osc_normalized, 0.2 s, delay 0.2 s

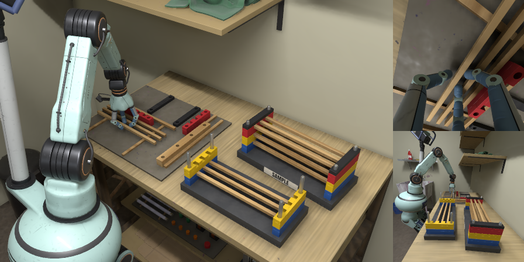R 355 259 35, 0 0 -100, 100 3 0, 28, tips 0 -22 147, 18 11 146, -19 11 146. Base. Camera -426 -884 1033, 57 55 -61, 67 -74 -4

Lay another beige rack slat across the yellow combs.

[-0.002, -0.001, -0.002, 0.000, 0.000, 0.000, 0.61, 0.000, 0.000, 0.000, 0.000, 0.000, 0.000, 0.000, 0.000, 0.000, 0.000, 0.000, 0.000]
